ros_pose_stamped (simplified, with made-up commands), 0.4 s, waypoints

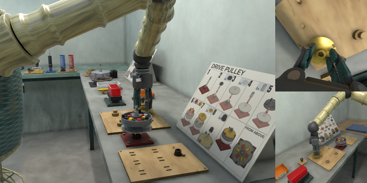R 700 1 852, 1 -1 -100, -48 87 -1, 47. Camera 122 -948 1186, 49 84 -23, 87 -50 0
pose: {position: {x: 0.7000, y: 0.0012, z: 0.8522}, orientation: {x: -0.250, y: 0.968, z: -0.007, w: 0.003}}
gripper: {position: 0.0466}

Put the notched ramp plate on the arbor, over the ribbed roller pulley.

pose: {position: {x: 0.6999, y: 0.0012, z: 0.8525}, orientation: {x: -0.246, y: 0.969, z: -0.003, w: 0.000}}
gripper: {position: 0.0221}
